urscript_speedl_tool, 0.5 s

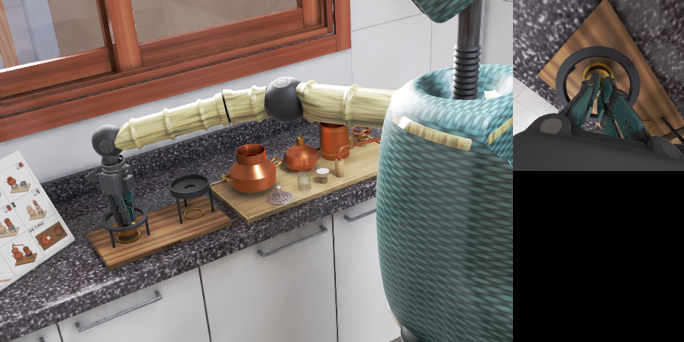R -449 884 1546, 0 100 0, 47 0 88, 8. Base. Camera 1896, -4 45 89, 100 9 0

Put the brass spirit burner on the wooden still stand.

speedl(in_tool([0.000, 0.000, 0.033, 0.00, 0.00, 0.00]), a=5)
rq_move(254)
set_base([0.000, 0.000, 0.000])
